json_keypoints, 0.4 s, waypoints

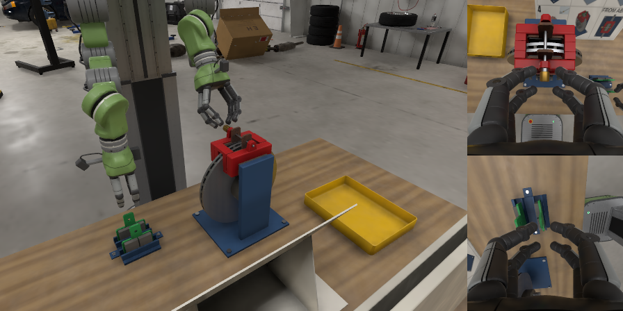R 528 -295 143, -1 0 -100, -99 11 1, 18, tips 18 -19 146, 18 16 146, -18 16 146, -18 -16 146. L 568 -14 303, 53 0 -85, 0 -100 0, 27, tips 18 22 146, 18 -21 147, -18 -21 147, -18 21 147. Base. Camera 1199 -417 640, -71 49 -51, 57 82 0
{"right": {"points": [528.6, -295.3, 262.7, 546.7, -297.6, 142.6, 508.5, -293.2, 142.9], "thumb": [18.4, -18.6, 146.3], "index": [18.4, 15.8, 146.3], "middle": [-18.4, 15.8, 146.3], "ring": [-18.4, -15.9, 146.3]}, "left": {"points": [504.3, -14.2, 405.4, 567.5, -37.9, 303.4, 567.6, 9.4, 303.5], "thumb": [18.4, 22.3, 146.5], "index": [18.4, -21.0, 146.6], "middle": [-18.4, -21.0, 146.6], "ring": [-18.4, 20.9, 146.6]}, "base": [0.0, 0.0, 0.000]}

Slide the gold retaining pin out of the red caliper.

{"right": {"points": [535.8, -286.9, 249.2, 554.6, -287.0, 129.3, 517.6, -286.9, 129.2], "thumb": [18.4, -16.6, 146.3], "index": [18.4, 16.8, 146.3], "middle": [-18.4, 16.8, 146.3], "ring": [-18.4, -16.9, 146.3]}, "left": {"points": [504.1, -14.2, 405.3, 567.3, -38.3, 303.3, 567.4, 9.8, 303.4], "thumb": [18.4, 21.9, 146.6], "index": [18.4, -22.4, 147.1], "middle": [-18.4, -22.4, 147.1], "ring": [-18.4, 22.1, 147.1]}, "base": [0.1, 0.0, 0.000]}
